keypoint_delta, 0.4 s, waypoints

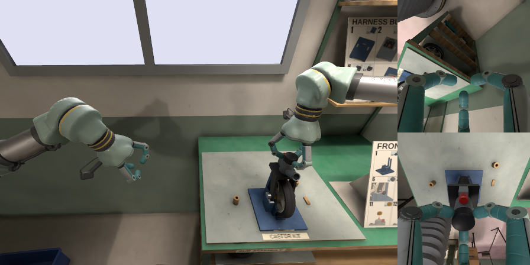R 281 379 365, 0 99 -10, 88 -5 -47, 36, tips 0 -26 131, 22 13 130, -22 13 131. L -192 411 365, 29 92 25, -94 23 27, 28, tips 0 22 133, 19 -11 133, -19 -11 132. Base. Camera 613, 0 60 80, 100 0 0

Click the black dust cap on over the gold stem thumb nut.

R499440492488502503516498489t500492504i506503504m493504504 L500500500496500501504499498t500500500i500500500m500500500 B500500500
